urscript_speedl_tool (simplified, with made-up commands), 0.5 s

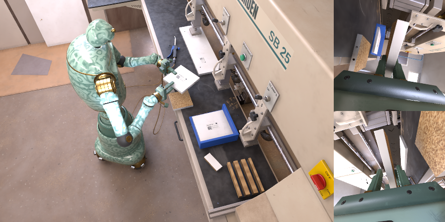R -17 1355 1161, 73 -1 69, 1 100 0, 38. L 3 1355 1259, 67 0 -74, 0 -100 0, 18. Base. Camera 2379, -3 82 58, 100 4 0

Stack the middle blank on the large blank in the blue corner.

right: speedl(in_tool([0.001, -0.001, 0.029, 0.00, 0.00, 0.00]), a=5)
right: rq_move(167)
left: speedl(in_tool([0.000, 0.001, -0.001, 0.00, 0.00, 0.00]), a=5)
left: rq_move(254)
set_base([0.000, 0.000, 0.000])
